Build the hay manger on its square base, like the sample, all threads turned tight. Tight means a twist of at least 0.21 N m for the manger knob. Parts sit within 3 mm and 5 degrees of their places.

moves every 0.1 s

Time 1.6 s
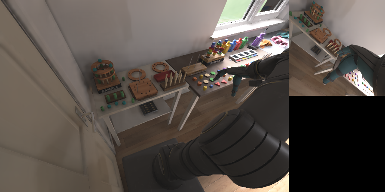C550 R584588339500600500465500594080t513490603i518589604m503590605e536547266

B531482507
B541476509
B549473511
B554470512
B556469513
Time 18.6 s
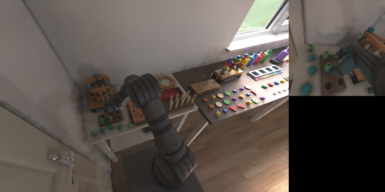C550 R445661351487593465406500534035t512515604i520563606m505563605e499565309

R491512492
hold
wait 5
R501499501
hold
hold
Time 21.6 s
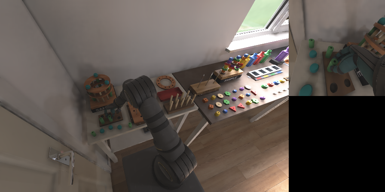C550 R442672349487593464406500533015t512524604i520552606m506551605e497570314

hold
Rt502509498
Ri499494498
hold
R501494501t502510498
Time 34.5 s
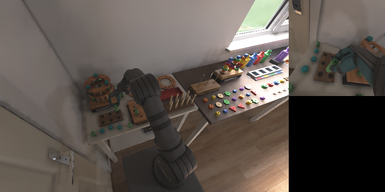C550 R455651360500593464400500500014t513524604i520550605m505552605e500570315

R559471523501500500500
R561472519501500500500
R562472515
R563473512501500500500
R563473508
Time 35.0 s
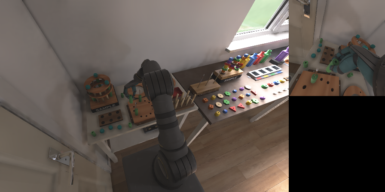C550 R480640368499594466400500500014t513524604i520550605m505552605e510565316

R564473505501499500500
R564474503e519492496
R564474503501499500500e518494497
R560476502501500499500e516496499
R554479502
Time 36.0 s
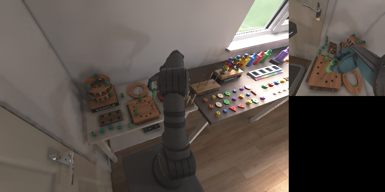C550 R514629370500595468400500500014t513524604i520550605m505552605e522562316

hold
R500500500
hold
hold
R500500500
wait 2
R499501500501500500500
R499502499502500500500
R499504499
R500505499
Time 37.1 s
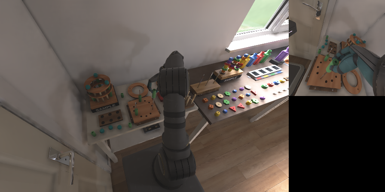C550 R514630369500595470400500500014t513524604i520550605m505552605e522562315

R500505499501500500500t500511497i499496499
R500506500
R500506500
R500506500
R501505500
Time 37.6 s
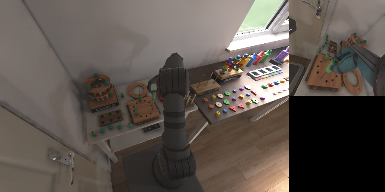C550 R514633369500595470400500500014t513524604i520551605m505552606e522562315

hold
hold
hold
hold
R500509501
R500519501
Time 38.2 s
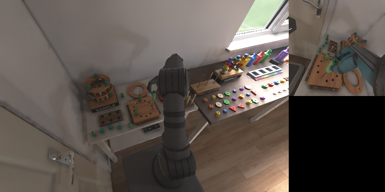C550 R514634369500596470400500500014t513524604i520551605m505552606e522562316

R500534500
R500545500
R500553500
R500556500
R500554500
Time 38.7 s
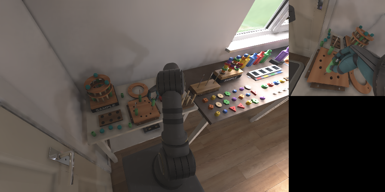C550 R514654369500595470400500500014t513524604i520551605m505552606e522568322

R500548500e497522517
R500537500
R500526500
R500514500
hold
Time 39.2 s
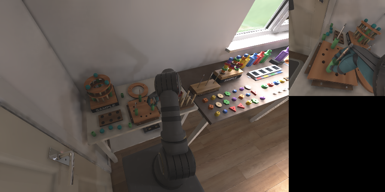C550 R514667369500595470400500500014t513524604i520551605m505552606e521576327

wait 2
Rt501508498i500497499m500495498
Rt500503499i500499499m500498499
Rt500499500i500501500m500501500
Rt500499500i500502500
Rt500498500i500502500m500502500
Rt500498500i500503500m500503500
Rt500495500i500507500m500507500
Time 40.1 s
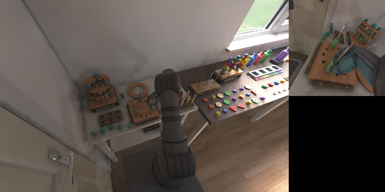C550 R514667369500595470400500500021t513521604i520554605m506556606e521576327

Rt500494500i500509500m500508500
Rt500496500
Rm500502500
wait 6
R501499501t500498500i500502500m500502500
R502495503t500492500i500507500m500508500
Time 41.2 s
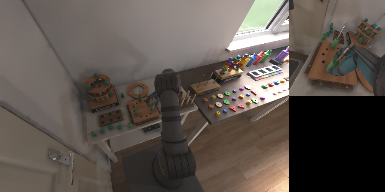C550 R514667369500595470400500500035t513516604i520564605m506563606e521576327

R503491506500502499500
R505491510501508499500t500495500
R507495514501514498500
R510500518502520497500
R512502522502522496500
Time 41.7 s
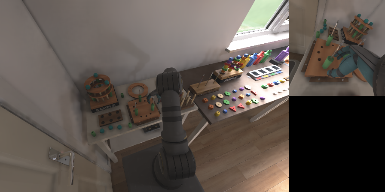C550 R516665374498596472401502515047t512509604i520569605m506570606e522575327

R513503524503523496500
R513503525503524497500
R513503525503524497500
R512502525503524497500
R512502526503524496500
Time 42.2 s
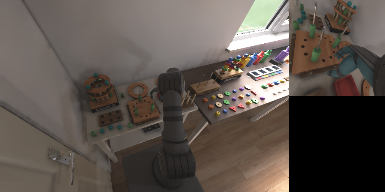C550 R521666384494597476410506544047t512509604i520569605m506570606e524575327

R512503526503524496500
R513503526503523496500e496503501
R513503525503523496500
R513503525503523496500
R512503525503524496500
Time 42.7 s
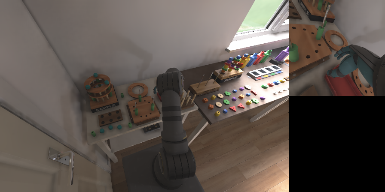C550 R526667395493598482433508574047t512509604i520569605m506570606e523576327

R512502526503524497500
R512502526503524497500
R512502525503523496500
R512503525503523496500
R512503525503523496500
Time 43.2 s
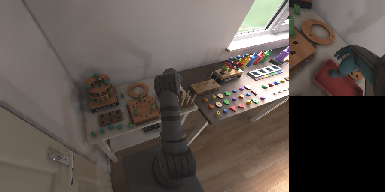C550 R531668406493599489461508592047t512509604i520569605m506570606e521577328

R512503526503524496500
R512503526503524496500
R511503525503524496500
R512503525503524496500
R512503525503523496500
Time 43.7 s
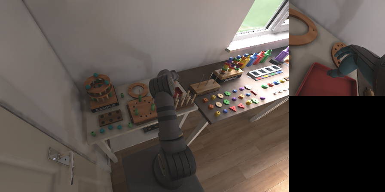C550 R536670417495600494495505600047t512509604i520569605m506570606e517582330

R512503526503523496500
R512503525503523496500
R509503522503523497500
R507503518503522497500
R506506515503517497500
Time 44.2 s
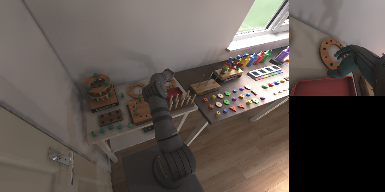C550 R540671426499600499526502596047t512509604i520569605m506570606e510593333

R506511514502512498500
R505516511
R503519507
R502514503
R501508501
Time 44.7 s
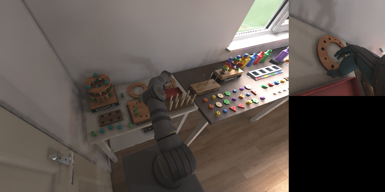C550 R542677429500600500534500594047t512509604i520569605m506570606e510602335

hold
hold
hold
R500505500t500503500i500497500m500497500
R499510500t500506500i499498500m500497499
R499514500t500502500
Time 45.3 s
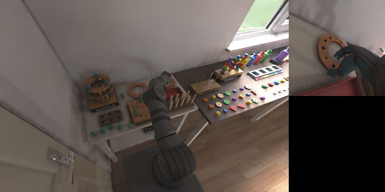C550 R542679429500600500534500594043t513512605i520568605m506568605e511603335

R499513500i500499500m500499500
R499510500
hold
hold
Rt500502500i500497500m500497500
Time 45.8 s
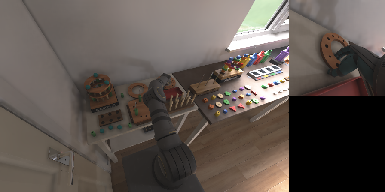C550 R541683429500600500534500594042t512512604i520567605m506567605e511605336

Rt500505500i500495500m500495500
Ri500495500m500495500
Rt500504500i500495500m500497500
Rt500504500i500495500m500501500
Rt500502500i500499500m500498500
Rt501508498i499497499m500495498
Rt501514497i499493499m499492498
Rt501516496i499492498
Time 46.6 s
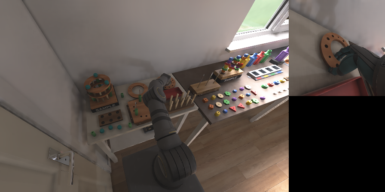C550 R541683429500600500534500594031t513518604i520561605m505561605e511605336

Rt501516496i499491498m499491498
Rt501516496
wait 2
R501490500
R500479499e493490497
R498462496
R494450492
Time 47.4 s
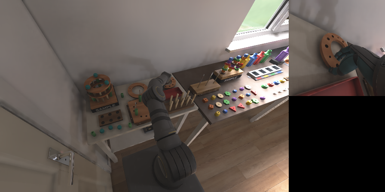C550 R541679429500600500534500594030t512518604i520560605m505561606e509602335

R487443482
R480444471
R472452460501501500500
R467460452
R464467447501500499500
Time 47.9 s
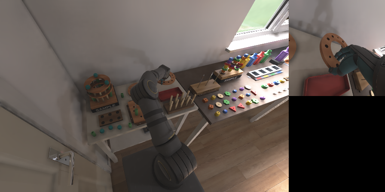C550 R534658420500600501534499594030t512518604i520560605m505561606e498583324

R463470445e467461447
R463472445
R462472445
R462472445500500500500
R462472445
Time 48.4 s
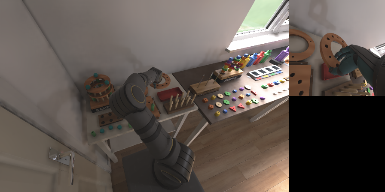C550 R518645395501600502534498594030t512518604i520560605m505561606e487568301

R462472445501500500500
R462471445e477500429
R462471446501501499500e478508427
R462471446e481515427
R463474446501500499500e487520428
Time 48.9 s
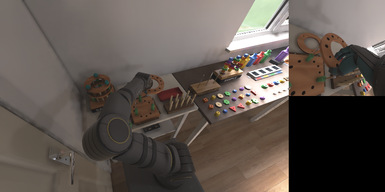C550 R503634373501600503534496594030t512518604i520560605m505561606e479567273

R464480448
R470499457
R477518468
R487529482
R494528492
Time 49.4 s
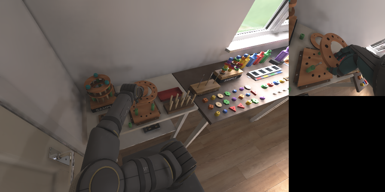C550 R492633357502600504534496594030t512518604i520560605m505561606e477575253

R499519498
hold
hold
Rt500516496m500491497
hold
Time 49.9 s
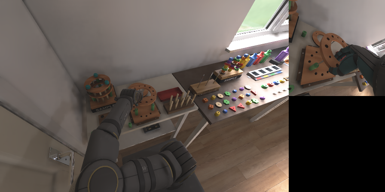C550 R491639356502600504534496594030t512518604i520560605m505561606e476575253

hold
hold
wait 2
R501499502
hold
hold
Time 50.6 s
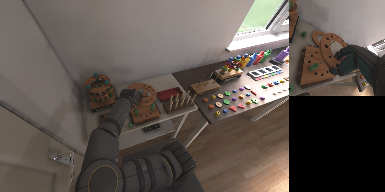C550 R491639356502600504534496594030t511518604i520560605m505561606e476575253

R501500501
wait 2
R501502501500502499500
R502504501500503498500
hold
Rt502516497
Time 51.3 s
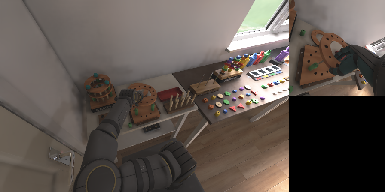C550 R491640356503600504536495593030t511518604i520560605m505561606e475577253

hold
hold
R501501501
R501502501
R501504501
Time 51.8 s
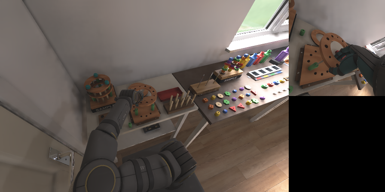C550 R491641356504600504536495593030t512518604i520560605m505561606e475577253

R501506500
R501507500
R501507501
R500505501
hold
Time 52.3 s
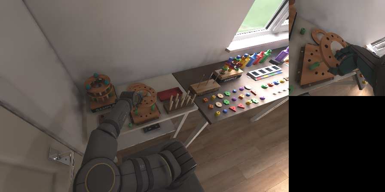C550 R491644356504600504536495593030t512518604i520560605m505561605e474577254

hold
hold
R501506501499499501500
R501512501
R501519501
R501522501
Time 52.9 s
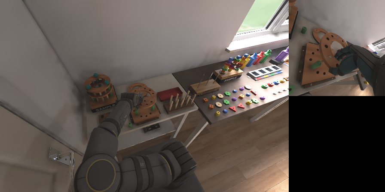C550 R491647356503600503535496593030t512518604i520560605m505561605e474576256

R501523501499500500500
R501524501
R501524501
R501523500
R501519500
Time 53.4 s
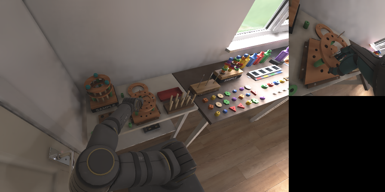C550 R491657356503600502535497594030t512518604i520560605m505561605e473576260

R501515500
R501510501
hold
Rt503516496
hold
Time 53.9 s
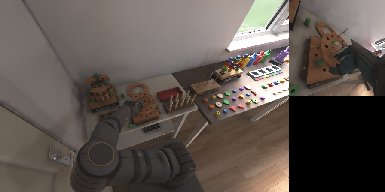C550 R491661356503600502535497594030t512518604i520560605m505561605e473576263

hold
R500500500499500500500t501508499i500496500m500495499
Rt499500500i499500500m500499500
Rt500499500i500501500m500501500
R501500501t500499500i500502500m500502500
Rt500498500i500502500m500502500
R501500501t500497500i500503500m500503500
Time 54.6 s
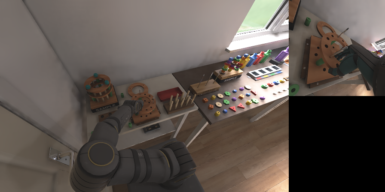C550 R491661356503600501535498594035t512515605i519563606m506564606e473576263

Rt500494500i500506500m500506500
Rt501495500
Rm500503500
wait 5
Rm500500499
hold
R501495501
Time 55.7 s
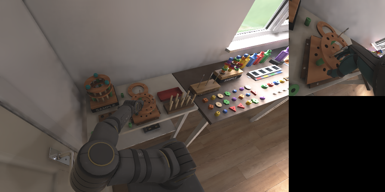C550 R491661356503600501535498594046t513510605i519568606m506569605e473576263

R501487501
R501473501e503499486
R500458501e505499481
R497448506e504500482
R491443513e502501491
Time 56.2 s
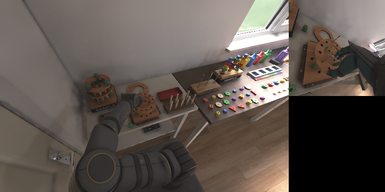C550 R491647357503600501535498594046t513510605i519568606m506569605e474576258

R486452520500496500500t500505500i500495500m500495500e501497504
R483470524500489500500e505488515
R482491527499483501500t500505500m500495500e510479526
R480507530499479501500t500504500m500499500
R476518535499477501500t500501500m500499500
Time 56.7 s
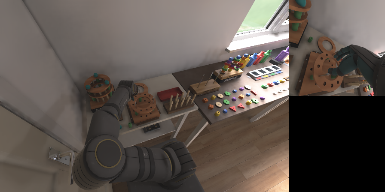C550 R483639367502600500517499598035t513516605i519563606m506564605e476571264

R471526539500476501500t500504500i500497500m500498500
R468530542500476501500t500499500i501500500m500499500
R467533544500476502500t500499500
R466533545500477502500i500501500e513505563
R467534545500477502500e511513562
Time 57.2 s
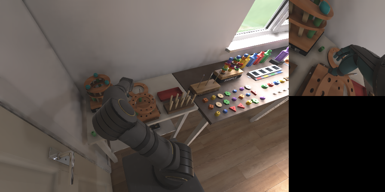C550 R470652384502600500484500599035t513515605i520563606m506563605e482567288

R466534544500477502500e509522560
R467535544500476502500e509530558
R469533541500477502500
R474530535499479502500
R480526526499484502500
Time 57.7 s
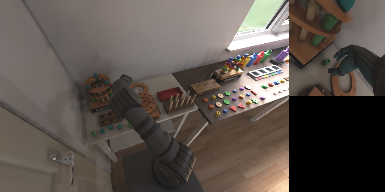C550 R457665400501600499454501589035t513515605i520563606m506563605e484578309

R487524517
R493519509500496501500
R497512504
hold
hold
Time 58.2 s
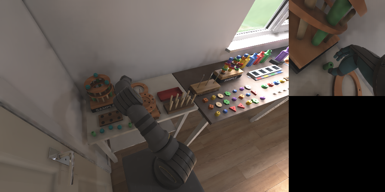C550 R455671403500600499449501586035t513515605i520563606m506563605e485586316

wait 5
R500499499
hold
hold
hold
R501507501t500503500i500497500m500498501
R502514501t500504499m500499500
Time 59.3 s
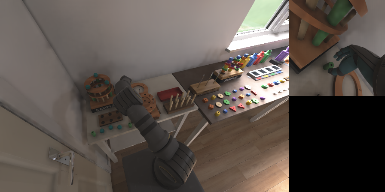C550 R454671403500600499449501586034t513516605i520562606m506562605e485586316

R502519501501500500500t500508499i500496499m500497499
R502519501t500501500i500499500m500499500
R502513501t500504500i500498500m500497500
Rt500498500i500501500m500500501
Rt500498500
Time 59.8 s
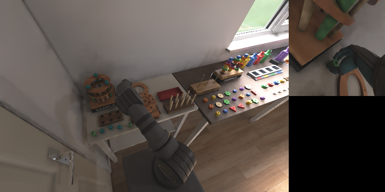C550 R455677403500600500449500586025t513521604i520559605m506559605e486588318

R500500500t500501500i500497500m500498500
R500500500t500504500i500496500m500494499
Ri500496500
Rt500503500i500495500m500495500
Rt500503500m500496500
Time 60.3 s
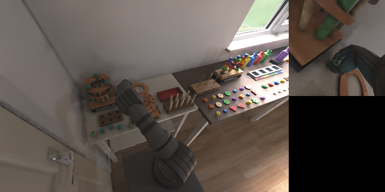C550 R455678403500600500449500586019t513523604i520555605m506554605e486589318

Ri500495500m500496500
Rt500498500i500495500m500501500
Rt500502499i500499499m500499499
Rt501508498i500499499m500497499
Rt501510498
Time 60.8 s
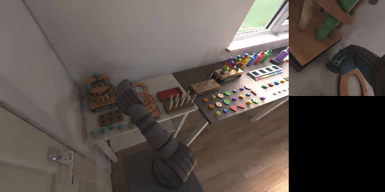C550 R455678403500600500449500586016t513523604i520552605m506553605e486589318

Rt500506499
Rt500506499i499497499m499496498
hold
Ri499496499m500495498
Rt500507498
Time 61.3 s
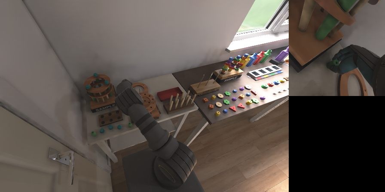C550 R455678403500600500449500586015t513524604i520552605m505553605e486589318

Rm500496499
Ri500497499
R501495500
R502488500
R505478498500498500500
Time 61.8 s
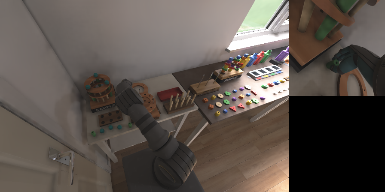C550 R455677403500600500449500586015t513524604i520551605m505553605e486588318

R511471496500495500500
R519465493500490500500e515470494
R530461489500484500500e523464494
R537457486500480500500
R541455484500478500500t500508498m500495498
